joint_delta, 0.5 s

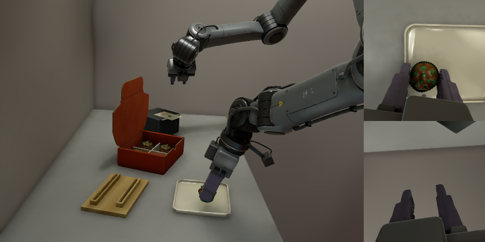R joints 27 30 -50 90 -43 -105 -37, 500 -305 194, 33 -71 -62, 89 46 -6, 34. L joints -25 42 -42 113 14 -55 49, 235 228 53, 34 3 -94, 8 -100 0, 41. Torso joints 624. Base. Camera 71 1015 475, 28 -91 -30, -95 -31 6

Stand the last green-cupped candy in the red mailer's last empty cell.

R500500501500500500500500 L593432488527472375473497 B500500500
